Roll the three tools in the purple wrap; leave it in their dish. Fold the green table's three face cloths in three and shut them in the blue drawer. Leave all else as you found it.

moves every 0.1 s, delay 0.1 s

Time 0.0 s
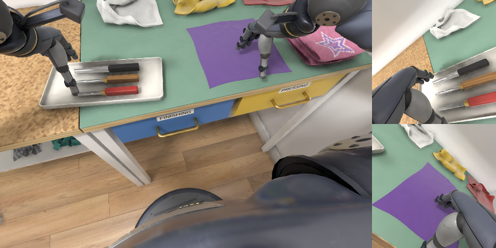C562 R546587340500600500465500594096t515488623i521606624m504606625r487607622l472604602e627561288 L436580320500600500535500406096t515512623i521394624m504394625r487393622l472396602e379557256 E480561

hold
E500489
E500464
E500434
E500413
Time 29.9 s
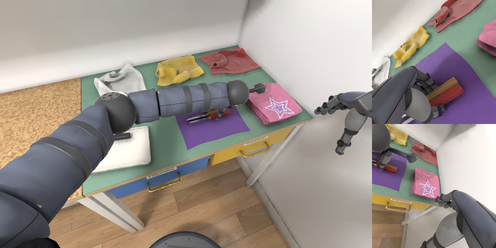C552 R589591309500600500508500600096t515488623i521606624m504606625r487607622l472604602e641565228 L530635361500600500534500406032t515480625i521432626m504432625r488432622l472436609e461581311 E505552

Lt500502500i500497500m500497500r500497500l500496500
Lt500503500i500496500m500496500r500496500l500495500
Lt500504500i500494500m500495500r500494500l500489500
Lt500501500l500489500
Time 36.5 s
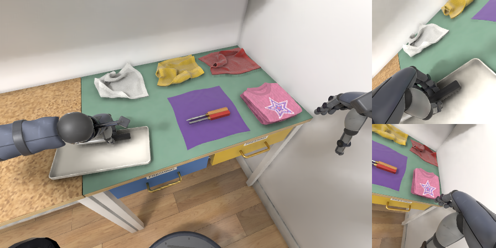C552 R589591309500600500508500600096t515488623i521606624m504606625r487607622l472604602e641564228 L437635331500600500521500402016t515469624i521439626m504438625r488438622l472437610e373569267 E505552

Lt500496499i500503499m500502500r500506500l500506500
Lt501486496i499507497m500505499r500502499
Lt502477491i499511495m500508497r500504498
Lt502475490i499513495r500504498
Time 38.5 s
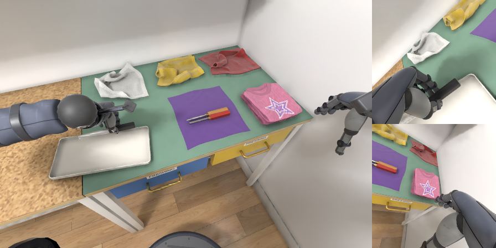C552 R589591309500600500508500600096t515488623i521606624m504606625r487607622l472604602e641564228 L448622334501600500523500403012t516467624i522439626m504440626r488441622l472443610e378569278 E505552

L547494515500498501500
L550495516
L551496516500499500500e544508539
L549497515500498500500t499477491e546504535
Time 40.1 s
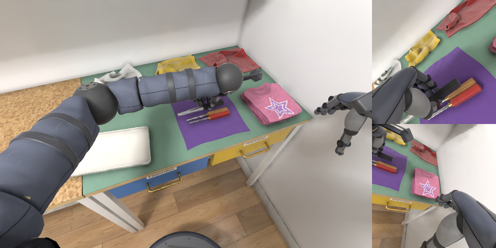C553 R589591309500600500508500600096t515488623i521606624m504606625r487607622l472604602e641564228 L524621358500600499532499405012t516467624i522439626m504440626r488441622l472443610e451576314 E505552

L514506505t498477491m500508496
L509510503e511499499
L505513501e506498500
L502508501e502498500
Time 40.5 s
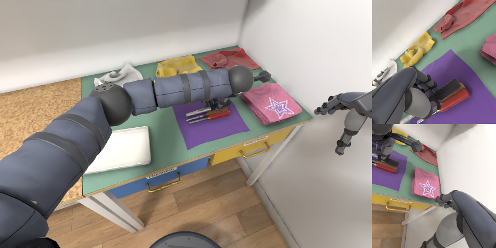C552 R589591309500600500508500600096t515488623i521606624m504606625r487607622l472604602e641564228 L530626360500600500533500406012t515467624i522439626m504440625r488441622l472443610e461575313 E505552

hold
hold
L500500499
hold
hold
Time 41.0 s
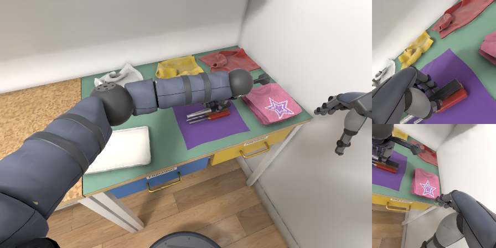C552 R589591309500600500508500600096t515488623i521606624m504606625r487607622l472604602e641564228 L530627361500600500533500406012t515467624i522440626m504440625r488441622l472443610e461575313 E505552

L500503499500501500500
L499506498500502500500
L499507498500503500500
L499506499500503500500
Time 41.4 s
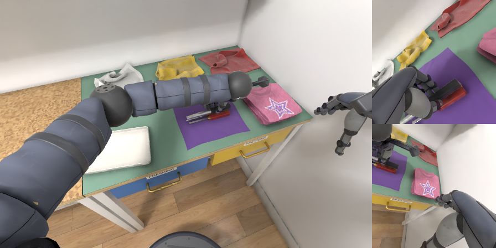C552 R589591309500600500508500600096t515488623i521606624m504606625r487607622l472604602e641564228 L530629360500600500530500405012t515467624i521440626m504440625r488441622l472443610e460577313 E505552

L500505499
L500504500
L500503500
L500502500
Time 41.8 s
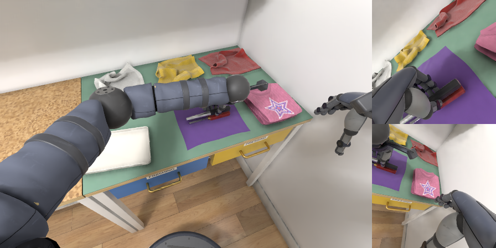C552 R589591309500600500508500600096t515488623i521606624m504606625r487607622l472604602e641564228 L530631360500600500529500404012t515467624i521440626m504440625r488441622l472443610e459578312 E505552

hold
hold
hold
L499500500t499488496i499508497m500504498r500502499
Lt499500500i500501500m500501500r500501500
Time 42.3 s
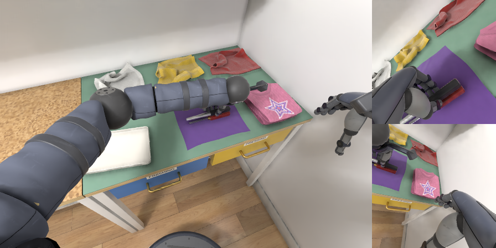C552 R589591309500600500508500600096t515488623i521606624m504606625r487607622l472604602e641564228 L530631360500600500529500404013t515467624i521439626m504440625r487441622l472443610e460578312 E505552

Lt500501500i500498500m500499500r500498500l500498500
Lt500502500i500497500m500497500r500497500l500497500
Lt500502500i500496500m500496500r500496500l500495500
Lt500507500i500492500m500492500r500490500l500493500
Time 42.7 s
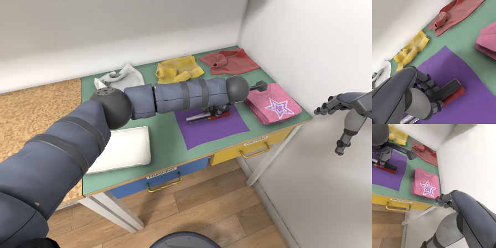C552 R589591309500600500508500600096t515488623i521606624m504606625r487607622l472604602e641564228 L530631360500600500529500404018t515470624i521437626m504438625r487439622l472440610e459578312 E505552

Lt500507500i500492500m500492500r500490500l500488500
Ll500489500
hold
hold
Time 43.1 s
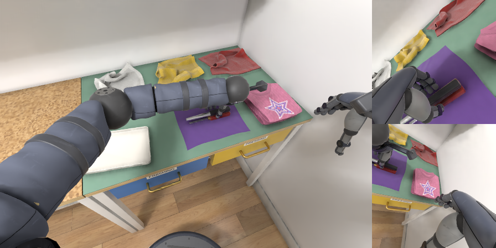C552 R589591309500600500508500600096t515488623i521606624m504606625r487607622l472604602e641564228 L530631360500600500529500404033t515477624i521429626m504429625r487428622l472427610e459578312 E505552

hold
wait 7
R499501501500502500500t500508501i500492501m500492500r500492500l500494503 L500490499
R498503502500504500500t500512501i500488501m500488500r500488500l500491505 L500481499
R497504502500504500500t500512501i500487500m500488500r500488500 L500481500
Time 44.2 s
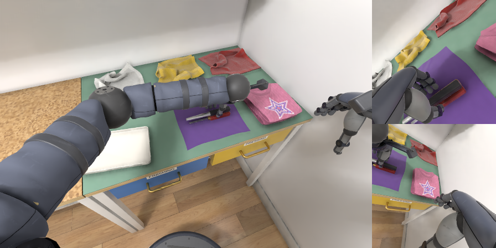C552 R589592310500600500511500599087t515496624i521597626m504599625r488599622l472599605e641567230 L530627360500600500529500404034t515477624i521428626m504429625r487428622l472426610e459576313 E505552

R497505502500505500500t500512500i500489500m500488500r500488500l501494503 L500486500500501500500
R497505503500507500500t500512500i500488500m500488500r500488500l501491503 L499490499500507500500
R496505504500508500500t500512500i500487500m500488500r500488500l501489502 L498495497500513500500e484496503
R494506505500509499500t500512500i500488500m500488500r500488500l500488501 L495498494500515500500e479497503
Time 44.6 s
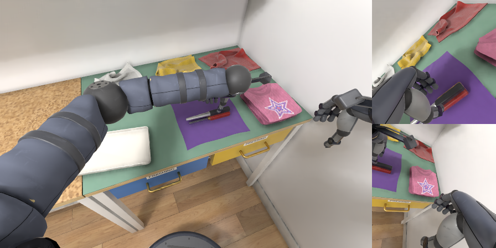C552 R588594311499600500520500598057t515511624i521581625m504583625r488583622l473587610e639574235 L530623359500600500519500402034t515477624i521428626m504429625r487428622l472426610e456574314 E505552

R494507506500510499500t500510500i500493500m500488500r500489500l499492499 L493499492500516500500e477496503
R494507506500510500500t500508500i500495500m500495500r500495500l499491499 L492498490500517500500e475497502
R494508506500510500500t500502500i500496500m500496500r500496500l500496500 L491498487500517500500
R493508507500510500500t500503500l500497500e491510521 L490499485500516499500
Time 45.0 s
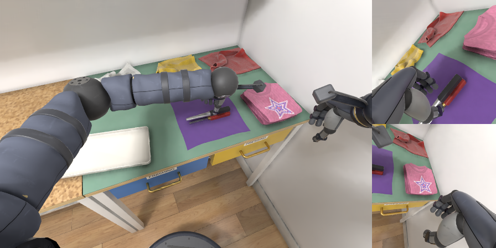C553 R585597313500600500533500594038t515520625i521573625m504574625r488574622l472576609e636580242 L527622356500600500498500400034t515477624i521428626m504429625r487428622l472426610e448573314 E505552

R492508508500510500500t500507498i500496499m500496499e493504520 L489499485499516500500
R491509509500510500500t500502500i500499500m500499500e493502520 L488499484499517500500
R491510509500510500500t500499500i500501500e492502520 L488499484500517500500
R491510509500510500500e491502520 L488500483500516500500
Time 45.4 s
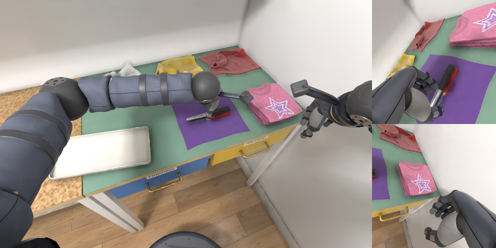C552 R581601317500600500549500587032t515523624i521570625m504571625r488572622l472574609e631583253 L521622348500600500470500405034t515477624i521428626m504429625r487428622l472426610e433573313 E505552

R490510509500510499500e491501521 L489499484500516500500
R490511510500510499500e490501521 L490499485499517500500
R489511511500510500500e489501521 L490500486499517500500
R487511512500510500500e488500523 L491500487500516500500
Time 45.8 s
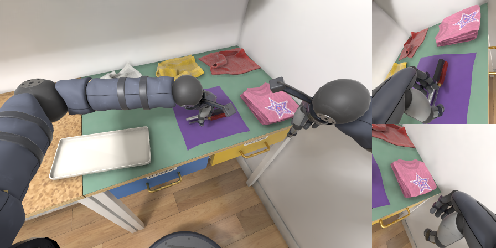C552 R577606322500600500562500579034t515522624i521571625m504571625r488572622l472574609e627584262 L517622341500600500447500415034t515477624i521428626m504429625r487428622l472426610e423572311 E505552

R485511514500511500500e489492526 L492500487500516500500
R482512517500512500500e488484530 L492501487499517500500
R479513519500513500500e485480533 L491502487499517500500
R477514520500513500500e479482534 L491502487500516499500
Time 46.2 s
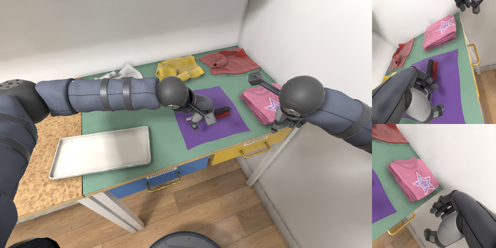C552 R570611328500600500573500568034t515522624i521571625m504571625r488572622l472574609e622580272 L514622336500600500429500429034t515477624i521428626m504429625r487428622l472426610e417571309 E505552

R476515521500512500500e474487533 L492502487500516499500
R476515520500512500500e472492530 L493503487500516500500
R478516519500512500500e472495526 L494504489500517500500
R481516517501512500500e474499521 L496504492499517500500
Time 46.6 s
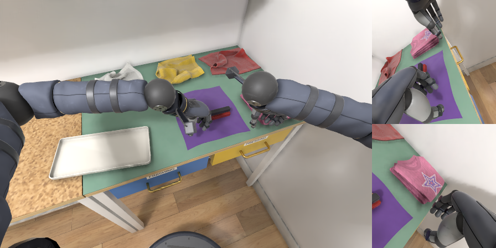C552 R560618337501600500585500553034t515522624i521571625m504571625r488572622l472574609e612574286 L511623330500600501414501449034t515477624i521428626m504429625r487428622l472426610e410570307 E505552

R484516514501512501500e476501517 L498505494499515500500
R489517511500510501500e482498513 L499507496500510500500
R492517508500507500500e486496510 L500510497500505500500
R494517506500505500500e490496507 L500514498
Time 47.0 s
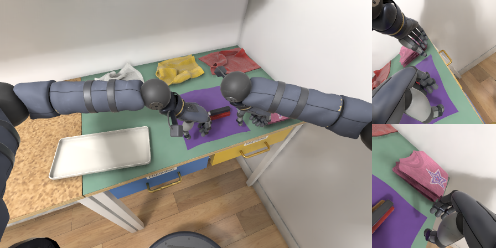C553 R554626343500600500593500537034t515522624i521571625m504571625r488572622l472574609e600573295 L510626328500600500406500467034t515477624i521428626m504429625r487428622l472426610e408570305 E505552

R496517504500504500500e491496506 L500516499
R498511502e496497503 L500511500
R499503501500501500500
hold
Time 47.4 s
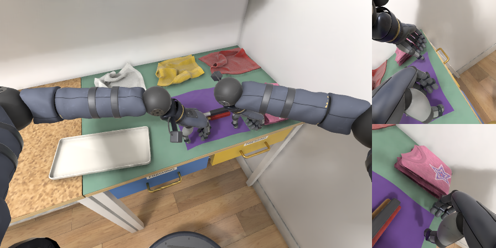C553 R552631344500600500594500533034t515522624i521571625m504571625r488572622l472574609e597572296 L510631328500600500406500467034t515477624i521428626m504429625r487428622l472426610e409572305 E505552

hold
R500504500 L499504501
R500508500501500499500e499498501 L499508502
R500509500e498496502 L499509503501500499500
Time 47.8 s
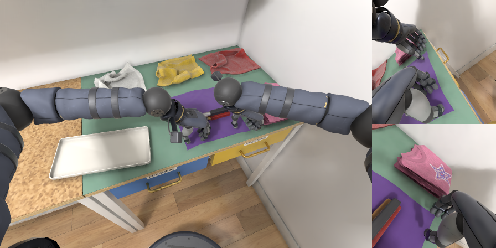C552 R552632344500600500594500533034t515522624i521571625m504571625r488572622l472574609e597572296 L510632328500600500406500467034t515477624i521428626m504429625r487428622l472426610e409572305 E505552

R499507501500500499500e496496503 L499508502
R499507500500500499500e496496503 L499507501
R500505499e498495502 L500505500
R500504500e499493502 L500504500
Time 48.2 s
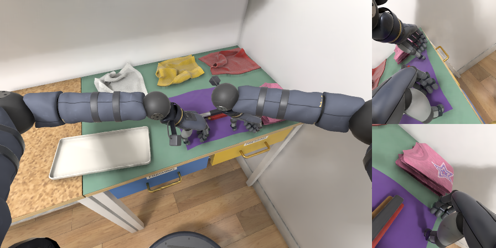C552 R552636344502600501594498533034t515522624i521571625m504571625r488572622l472574609e596570298 L509636329501600501406502467034t515477624i521428626m504429625r487428622l472426610e409575304 E505552

R500503500e499493502 L500503500
R500502500e498495502 L500502500
R500502500e500494501 L500502500
hold
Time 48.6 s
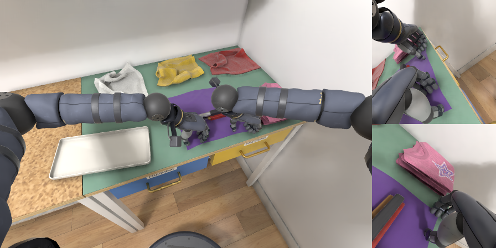C552 R552636345502600501594498533034t515522624i521571625m504571625r488572622l472574609e595567299 L510636329501600501406502467034t515477624i521429626m504429625r487428622l472426610e409575305 E505552

hold
R499501499t500503500i500497500m500496500r500495500l500495500 L501502500t500496500i500505500m500504500r500504500l500504500
R498501499t500504500i500496500m500495500 L502501501t500495500i500506500m500505500r500505500
R497501499i500496500m500495500r500495500l500495500 L503501501i500506500m500505500r500505500l501505500
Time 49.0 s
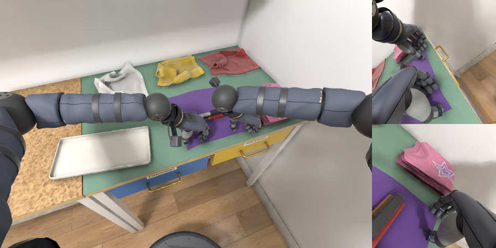C552 R552636344502600501594498533029t515525624i521569625m504568625r488568622l472570609e595567299 L510636329501600501406502467028t515475624i521431626m504432625r487432622l472429610e409575305 E505552

R497501499t500503500i500496500m500495500r500495500l500495500e497496502 L503502501t500495500i500507500m500505500r500505500l501506500
R497501499t500503500i500496500m500495500r500495500l500495500e496492503 L503502501t500496500i500507500m500505500r500505500l500506500
R497501499t500502501i500496500m500495500r500495500l501495500e496493503 L503502501t500496500i500507499m500505500r500505500l500506499
R497501499t500502501i500496500m500495500r500495500l501495500e497497502 L502502501t500496500i500508499m500505500r500505500l500506499
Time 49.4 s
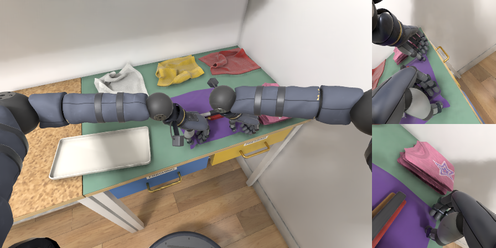C552 R550636344502600501594498533018t515529624i521564625m504562625r488562622l472564609e593565300 L512636330502600501406502467017t515470624i521439626m504438625r487438622l472437609e411575305 E505552

R497501499t500503500i500496500m500495500r500495500l500495500 L502501501t500496500i500507500m500505500r500505500l500506500
R497501499t500503500i500496500m500495500r500494500l500495500 L503501501t500495500i500505500m500505500r500505500
R497501499t500503500i500495500m500494500r500494500l500495500 L504501502t500495500i500506500m500505500r500506500l500505500
Rt500503501i500495500m500495500r500494500l500495500 Lt500494500i500506500m500505500r500506500l500506500
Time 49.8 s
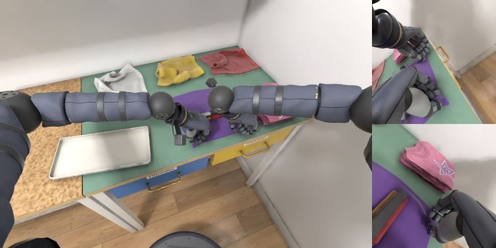C552 R549636343502600501594498533007t516535624i521559625m504555626r488555622l472558609e592564300 L513636330501600501406501467006t515466625i521446626m504445626r487444622l472443609e412575306 E505552

Rt499503501i500495500m500495500r500494500l500495500 Lt500494500i500506499m500506500r500506500l500505500
Rt499504500i500495500m500494500r500494500l500495500 Lt500494500i500505499m500506500r500506500l501505500
Rt499506500i500494500m500493499l500495500 Lt500493500m500506500r500505500l501504500
Rt499507499i500494499m500498499l500496500 L500502500t500492499m500504499
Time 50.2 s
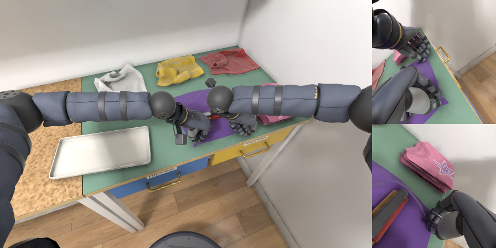C552 R549636343502600501594498533000t515537625i521554626m504550626r487548622l472552609e592564301 L513636330501600501406502467000t515463626i522450626m504450626r487451622l472449609e412575306 E505552

Rt500507499i500493498 Lt501486495i499507497m500504497
Ri500496499m500497499 Lt502476490i498514495m501507496
Rt501517494i499491497m501493498 Lt504467484i497519492m501509495
Rt503527488i498485494m501491496 Li496518492
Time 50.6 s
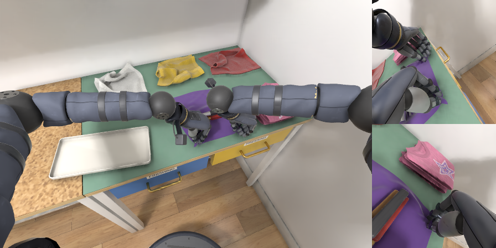C552 R549636343502600501594498533000t515539625i522551626m504549626r487547622l472549609e592564301 L513636330501600501406502467000t514460625i523450626m503451626r487453622l473451609e412575306 E505552

Rt504532485i498482492m501490495
R501500501 L500500501i497518492
R500496502499500500500 L499496502499500499500
R500492503498500500500 L499492502498500499500
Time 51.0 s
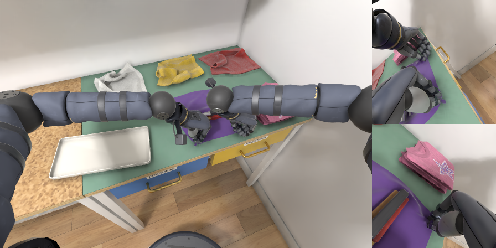C552 R549635343502600500594498533000t514540625i519551626m504548626r487547622l472549609e592564300 L513635330502600500406502467000t513460625i522450625m502451626r487453622l473451609e412575306 E505552

R499490503e498489502 L499490503498500499500
R499490503499500499500e496486503 L499490503
R498490504498500499500e495486503 L498490504499500500500m503509495
R498491505e494491503 L498490505498500499500
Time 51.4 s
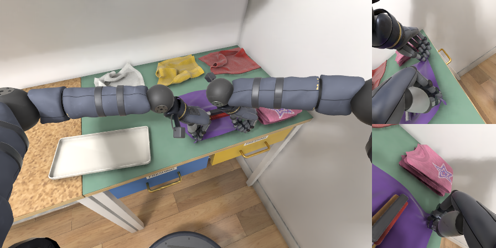C552 R548631345503600497594498533000t514540625i519551626m503548626r487547622l472549609e590559302 L512631332503600498406502467000t513459624i523451625m503451626r487453622l473451609e411573306 E505552

R498491505498500499500e495494502 L498491506498500499500
R499493504e496495502 L499494504t505470486
R499497502 L500497502499500500500
hold
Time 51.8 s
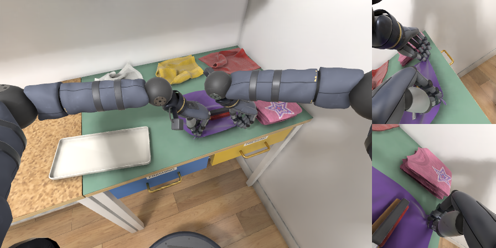C552 R548627347504600496594498533000t514540625i519551626m503548626r487547622l472549609e589556302 L512628333504600495406502467000t514459624i523451625m506450627r487453622l473451609e411571306 E505552

hold
hold
hold
hold
R500500499 L500500498 B501500500
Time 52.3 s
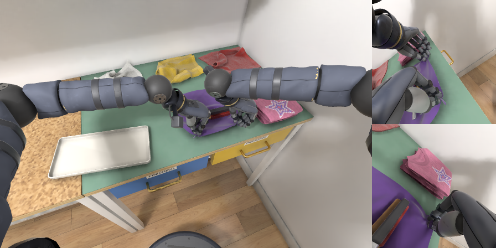C552 R548627347504600496594498533000t514540625i519551626m503548626r487547622l472549609e588556302 L512627333504600495406502467000t514459624i523451625m506450627r487453622l473451609e411571306 E505552

R500500497 L499500496 B503500500
R500500495 L499500495 B505500500
R500500494 L500500494 B506500500
R499500492 L500501492 B508500500
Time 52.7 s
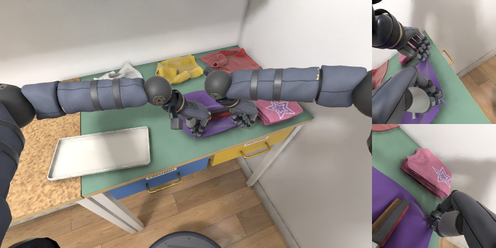C552 R548627345504600496594498533000t514540625i519551626m503548626r487547622l472549609e589556302 L511627332504600495406502467000t514459624i523451625m506450627r487453622l473451609e410571306 E505552

R499500490 L499500490 B510500500
R499500489 L499500489 B511500500
R499501488 L499500489 B512500500
R499500487 L498500487 B514500500
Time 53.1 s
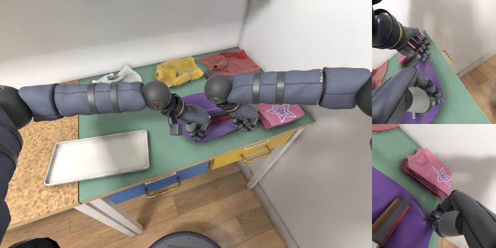C552 R547627340504600496594498533000t514540625i519551626m503548626r487547622l472549609e591556302 L511627327504600495406502467000t514459624i523451625m506450627r487453622l473451609e409571305 E505552

R499500486 L498500486 B515500500
R499500486 L499501485 B515500500
R499500485 L499501484 B515500500
R499500484 L499500484 B516500500
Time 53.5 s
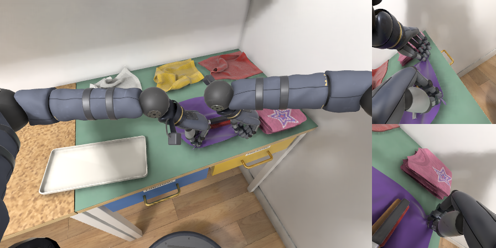C553 R547627333504600496594498533000t514540625i519551626m503548626r487547622l472549609e592556301 L511628320504600495406502467000t514459624i523451625m506450627r487453622l473451609e407572304 E505552

R498500484 L498499484 B516500501
R498500485 L498500485 B516500501
R499500485 L499500485 B516500500
R499500485 L499500485 B516500500
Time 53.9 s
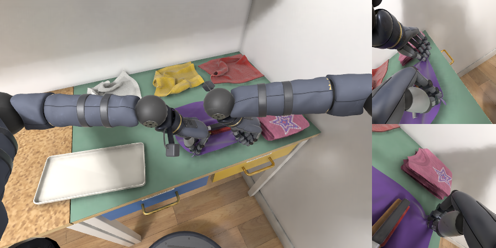C552 R546627327504600496594498533000t514540625i519551626m503548626r487547622l472549609e593556299 L510627314504600495406502467000t514459624i523451625m506450627r487453622l473451609e405573302 E505552

R499500485 L499500486 B514500500
R499500487 L499500487e498500499 B513500500
R499499488 L499499487e500498500 B512500500
R499499489 L499499489 B511500500
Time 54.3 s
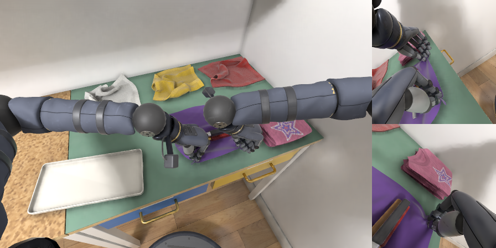C552 R546627321504600496594498533000t514540625i519551626m503548626r487547622l472549609e594557299 L509627308504600495406502467000t514459624i523451625m506450627r487453622l473451609e405574302 E505552

R499500491 L499500491 B510500500
R499500492 L499500492 B508500500
R499500494 L500500494 B507500500
R500500495 L500500495 B505500500
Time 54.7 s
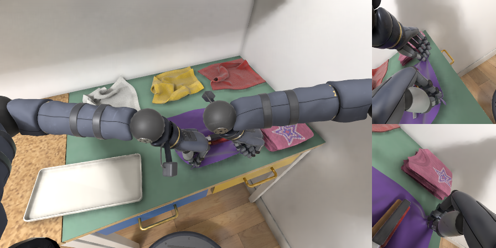C553 R545627318504600496594498533000t514540625i519551626m503548626r487547622l472549609e595557299 L509627304504600495406502467000t514459624i523451625m506450627r487453622l473451609e404574301 E505552

R500500497
hold
hold
hold
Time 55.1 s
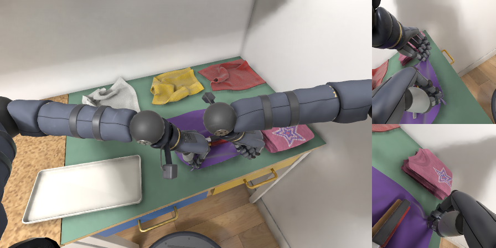C552 R545628317504600496594498533000t514540625i519551626m503548626r487547622l472549609e595558300 L509628304503600495406502467000t514459624i523451625m506450627r487453622l473451609e404575302 E505552

R500500500 L500500500
hold
hold
R499496504497500499500 L498496504497500499500
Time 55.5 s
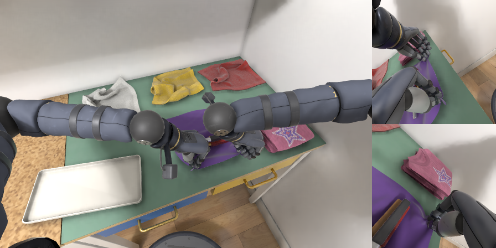C553 R545628317504600496594498533000t514540625i519551626m503548626r487547622l472549609e595558300 L509628303503600495406502467000t514459624i523451625m506450627r487453622l473451609e404575302 E505552

R497493508493500498500e491488505 L497493508493500498500
R496492510492500497500e487484506 L497492511492500497500e497495498
R496493511492500497500e487486506 L497493511492500497500e494494498
R496494511492500497500e487489505 L496494511492500497500e494493498
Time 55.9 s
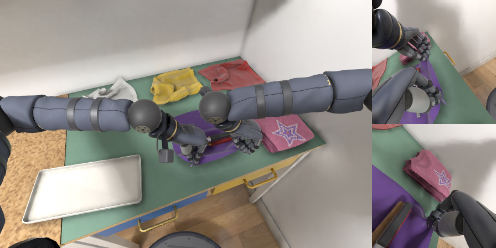C553 R544624320508599485594498534000t514540625i519551626m503548626r487547622l472549609e590552302 L508624307507598484406502466000t513459624i523451625m506449627r487453622l473451609e402572301 E505552

R496494511492500498500e486490505 L496494511492500497500e495495498
R496495511492500498500e485491505 L496495511492500498500e497497499
R496496512492500497500e484492505 L496496512493500498500e498499499
R496496512492499497500e483493505 L496497513493500497500e497501498
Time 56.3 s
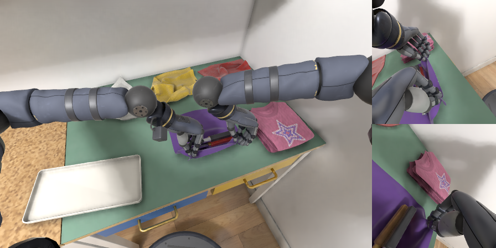C552 R543622325511596473594498534000t514540625i519551626m503548626r487547622l472549609e583548304 L506622312511596473406501466000t513459624i523451625m506449627r487453622l473451609e400570300 E505552

R496497512493500497500e481494505 L495498512492500497500
R496498513493500497500e482495504 L495498512492500497500
R496499513492500498500e481496504 L496499513492500497500
R496501512491500497500e477496504 L496501513491500497500
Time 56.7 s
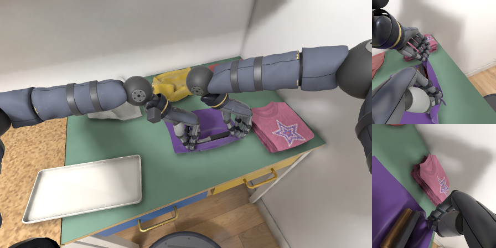C552 R541621329515592463594498534000t514540625i519551626m503548626r487547622l472549609e577547305 L505621316515592463406502466000t513459624i523451625m506449627r487453622l473451609e400571300 E505552

R495503512491500497500e475499504 L496503512490500497500
R495504512491500497500e475505504 L495504512490500497500
R496505512491500497500 L496505512491499497500
R496506511491499497500 L497506511491499497500
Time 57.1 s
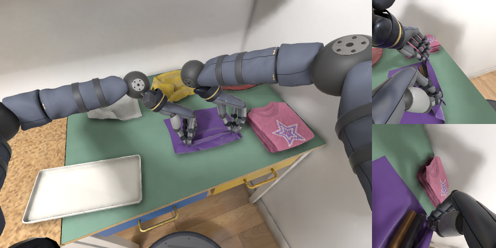C552 R539622335519584449594499534000t514540625i519551626m503548626r487547622l472549609e564548307 L503622322520584449406501466000t513459624i523451625m506449627r487453622l473451609e402576300 E505552

R497507510492499497500 L497507510491500497500
R497509509492500497500 L497509509492500497500
R497509509492500497500 L497509508492500497500
R498506505495500498500e481509500 L498506505m499512494
